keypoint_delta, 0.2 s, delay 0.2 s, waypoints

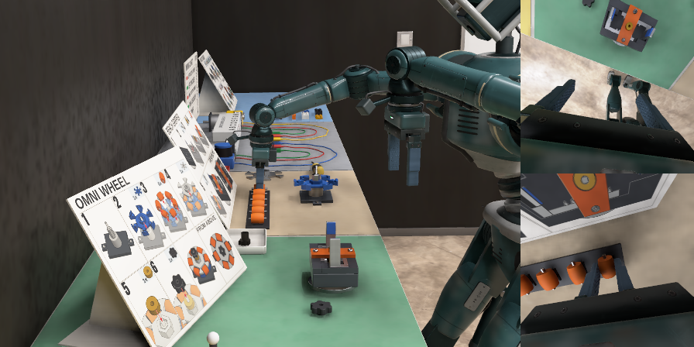R -11 578 2100, -5 100 1, 3 -1 100, 26. L 270 366 1423, 0 100 0, -12 0 99, 110. Base. Camera 1454, 0 25 97, 100 2 0

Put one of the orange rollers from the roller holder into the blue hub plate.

R511471501500499508499500490 L500500500 B500500500
